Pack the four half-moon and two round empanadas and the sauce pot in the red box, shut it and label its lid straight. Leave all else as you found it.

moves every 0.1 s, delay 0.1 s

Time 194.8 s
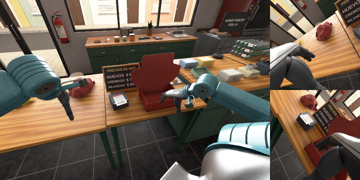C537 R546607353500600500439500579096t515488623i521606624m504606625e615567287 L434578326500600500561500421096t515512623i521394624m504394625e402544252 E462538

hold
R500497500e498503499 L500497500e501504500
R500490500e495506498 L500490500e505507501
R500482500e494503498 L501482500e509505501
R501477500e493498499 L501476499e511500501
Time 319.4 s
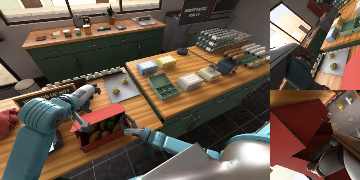C545 R485638334456490589410500456000t515535624i521546624m504549622e583608268 L457594328497594534476532408072t515497624i521410625m504410625e419601243 E474546

L534512506494491494500e511490520
L522516503497494496500e510498507
L512515498498497498500e506504498
L506512493499499499500
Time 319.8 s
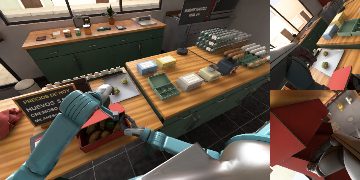C545 R485638333456490589410500456000t515535624i521546624m504549622e583608268 L472599331501597525492525403072t515497624i521410625m504410625e424597252 E474546

L503508493
L502507494
L503509494
Rt499526490i498480488m500501500 L503511492
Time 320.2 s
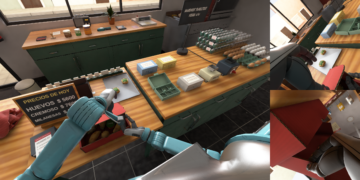C545 R485638333456491589410500456000t515535624i521546624m504549622e583608268 L474603328501597524493524403071t515496624i521410625m504410625e425599250 E474546

L504515492
L504517492t501502500
Rt499525490m500497499 L503519493
L502520495t502503500
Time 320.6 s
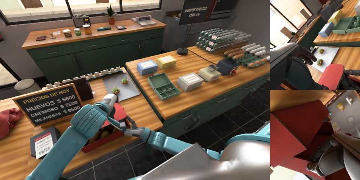C545 R485639333456491590410500456000t515535624i520547624m504550622e583608268 L476608325501597524493524403070t513495624i521410625m504410625e426601246 E474546

L501519497503500500500t503503500
L500517497505500499500
L499516498509500499500
L498515499512500499500t503503500
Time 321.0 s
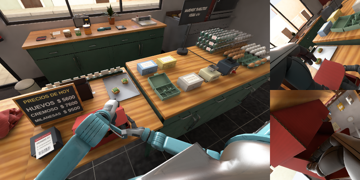C545 R485638333456491589410500456000t515535624i520547624m504549622e583608268 L476615324502596527493527404071t514496624i521410625m504410625e425604241 E474546

L498515501511500499500
R500499500 L497514503508500500500t503503500
L498510503
L499506501
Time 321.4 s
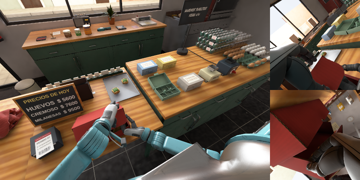C545 R485638334456490589410500456000t515535624i520547624m504549623e583608268 L476620325503592540494540409073t516498624i521410625m504410625e423607233 E474546

hold
Lt499500500
Rt498525490m501499499
Lt499499500
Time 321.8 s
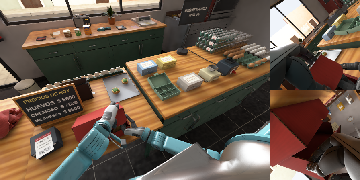C545 R485638334456490589410500456000t515535624i520547624m504549623e583608268 L476621325503591541494541409074t517499624i521410625m504410625e423607233 E474546

R500500499t498513496i499489495 Lt498499500
R501500498t501500500i500499500m499500500 Lt498498500i501500500
R502500496t500499500i500501500m499501500
R503501495t500499499i500501499m499502500 Lt497498500
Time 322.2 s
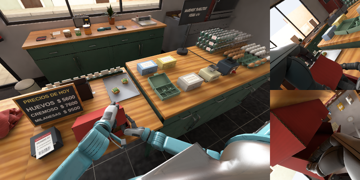C545 R485638333456490589410500456000t516534625i521547624m505549622e583608268 L476621325503591541494541409074t517498624i521409625m504410625e423607232 E474546

R507503490500499500500t499499499i500502499m500503500
R513505483t500498500i500503500m500503501 Lt497497500
R520506482499498501500t500493500i500515501m500511502e518491495 Lt496497500i500501500
R527506488499496503500i500516501m500513502
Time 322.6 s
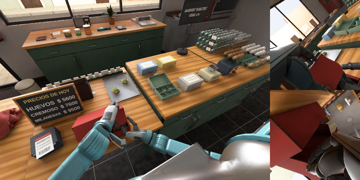C545 R488639329456490589411500455004t515532624i521550624m504552623e586607265 L476621325503591541494541409074t517498624i522409625m504410625e423607232 E474546

R528505500498495504500t500497500i500512501 Lt496497500
R523500512496494505500m500506501
R515491524493493506500 Lt497496500
R506481535490493505500 Lt497496500
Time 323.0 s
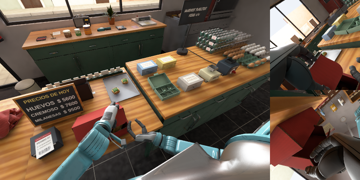C545 R498640328450491586414493449023t515527624i521565625m504565625e594602270 L475621325503591541494541409073t515498624i521410625m504410625e423607232 E474546

R497477542488494504500 Li499501500
R489477546485494502500
R484481547483495499500
R482488546483496496500i500501500 Li500501500
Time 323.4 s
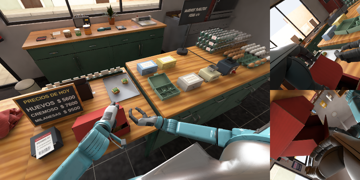C545 R498632344442502581420478444024t515527624i521566625m504566625e596595286 L475621325503591541494541409072t515497624i521410625m504410625e423607232 E474546

R480495542483497494500
R479499538483497492500
R478503534484498490500 Lt498496500
R476506530485499489500
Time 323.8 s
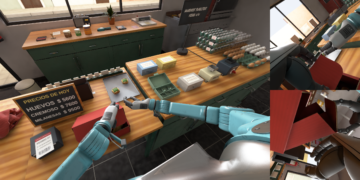C545 R489630362439527575421471446024t515527624i521566625m504566625e589588305 L475621325502591541494541409072t515497624i521410625m504410625e423607232 E474546

R473508524486499488500
R471510519487499487500
R470511514487500486500 Li501501500
R468513510488500485500
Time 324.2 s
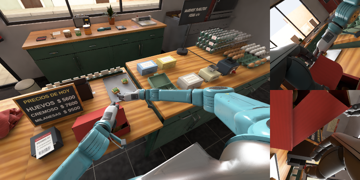C545 R478634373445551566417474450024t515527624i521567625m504566625e576579320 L475621325502591541494541409072t515497624i521410625m504410625e423607232 E474546

R467515506489500485500
R467516502489500484500
R467518498489500484500
R467519495490501484500
